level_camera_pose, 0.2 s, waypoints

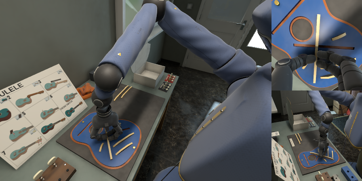R -105 590 369, 0 100 0, 95 0 32, 1, tips 0 -14 159, 15 9 161, -15 9 161. Base. Camera 625, 3 62 79, 100 -6 0
R474647342500600500595500532001t500500500i500500500m500500500 B500500500

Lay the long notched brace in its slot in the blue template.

R474648342501600500595499531000t500504498i500497498m500497498
